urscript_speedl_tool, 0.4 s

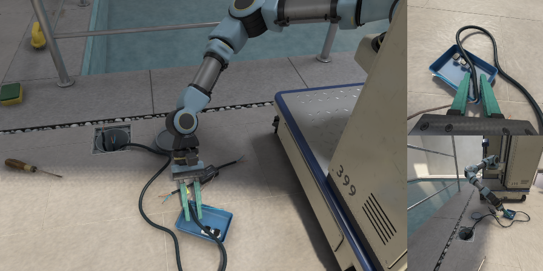R -25 735 442, 13 71 -69, -98 0 -18, 21. Camera 759, 0 71 71, 100 0 0

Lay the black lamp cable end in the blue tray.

speedl(in_tool([0.017, 0.000, -0.020, 0.00, 0.00, 0.00]), a=5)
rq_move(188)
